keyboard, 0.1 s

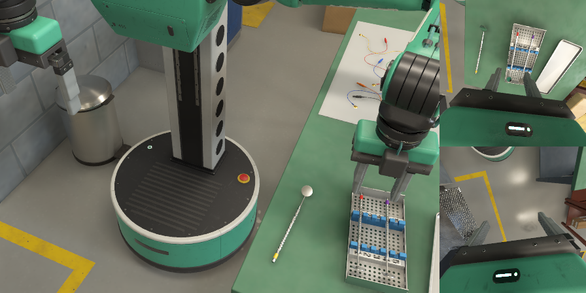R -263 389 501, 0 100 0, 92 0 -40, 110. L 256 536 445, 0 100 0, 96 0 -27, 50. Camera 674, 0 70 71, 100 0 0

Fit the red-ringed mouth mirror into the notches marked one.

esc
